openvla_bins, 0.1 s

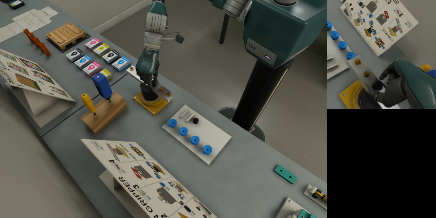R -44 -113 828, 6 57 82, -39 77 -51, 16, tips 15 25 124, 15 69 126, 6 43 74, -10 40 66, -21 40 59. Base. Camera 765, -6 -57 -82

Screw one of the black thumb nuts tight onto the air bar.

128 128 128 129 137 141 29 128 128 128 128 127 128 128 128 128 128 128 128 128 128 128 128 128 128
